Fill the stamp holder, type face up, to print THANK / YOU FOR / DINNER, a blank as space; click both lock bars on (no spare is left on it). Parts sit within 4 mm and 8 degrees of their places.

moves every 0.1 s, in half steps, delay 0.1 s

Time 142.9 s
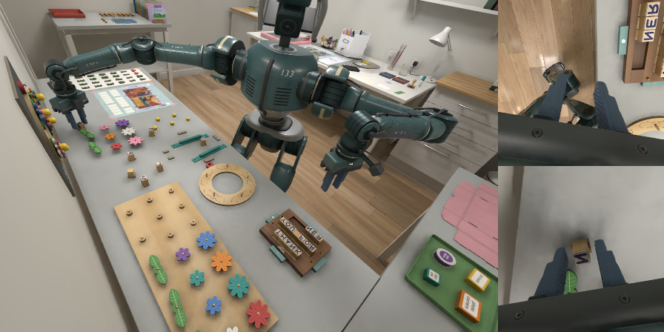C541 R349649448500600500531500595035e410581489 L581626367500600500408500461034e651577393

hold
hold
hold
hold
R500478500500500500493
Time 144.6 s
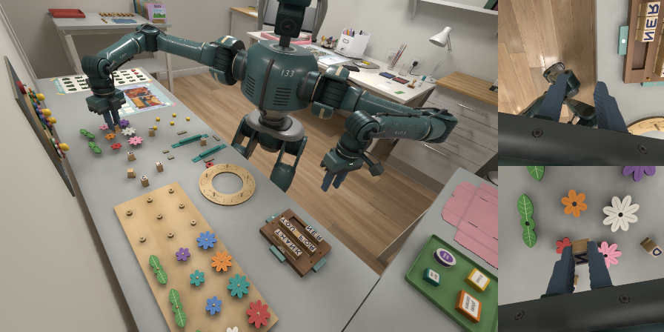C541 R398634428499600500542501591017e411573502 L581626367500600500408500461034e651577393

R647502439501510498500e502470431
R646500441500510500500
R647502442499510497500
R646502441499510497500
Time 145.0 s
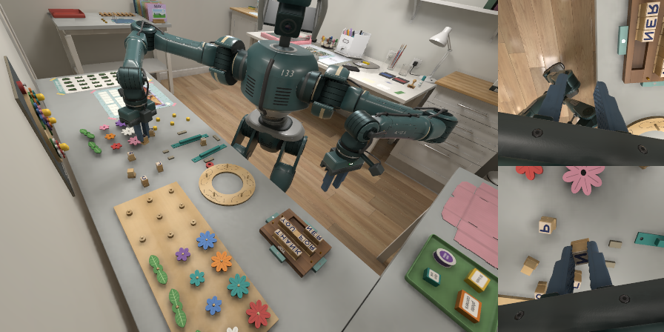C541 R428634416499600500548500587017e412568488 L581625367500600500408500461034e651577393

R646502441498510499500e533474387
R646502441500510500500
R643500441500510500500
R646500441499512497500
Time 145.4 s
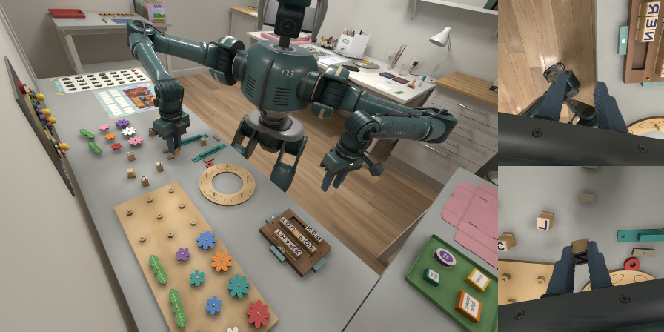C541 R458634404499600500555500584017e418564465 L581626367500600500408500461034e651577393

R646500441499512497500e580490387
R643502441498510499500e594492391
R643500441498510499500e605496400
R639500444498510499500
